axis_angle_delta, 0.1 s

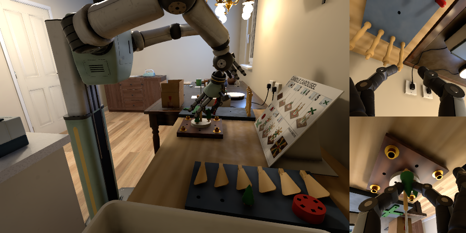R 516 -81 129, -17 29 -94, -91 -41 4, 12, tips 0 -15 145, 23 82 143, 0 14 147, -23 91 139. L 716 273 241, 39 10 -92, -25 97 0, 34, tips 0 27 145, 23 -103 129, 0 -25 147, -23 -103 129. Base. Camera 389 -868 371, -4 95 -32, 100 3 -5

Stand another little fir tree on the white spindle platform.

right position: 0.4 5.0 -0.2; rotation: 0.02 -0.02 1.00 15.5; gripper: 0.0; thumb: 0.0 0.5 -0.2; index: 0.0 0.0 0.0; middle: 0.0 -0.8 -0.3; ring: 0.0 0.0 0.0
left position: 0.0 0.1 0.0; gripper: 3.5; thumb: 0.0 0.1 0.0; index: 0.0 0.0 0.0; middle: 0.0 0.0 0.0; ring: 0.0 0.0 0.0
base: 0.0 0.0 0.0
